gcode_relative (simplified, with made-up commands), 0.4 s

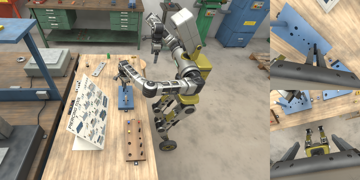R 276 -45 333, 0 0 -100, 0 -100 0, 110. L 494 13 95, 0 0 -100, 49 -87 0, 11. Base. Camera 507 833 921, -9 -68 -73, -100 7 5

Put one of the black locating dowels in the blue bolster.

T2 G91 G1 X1.0 Y0.4 Z-3.5 A0.0 B0.0 C0.0 S0.3
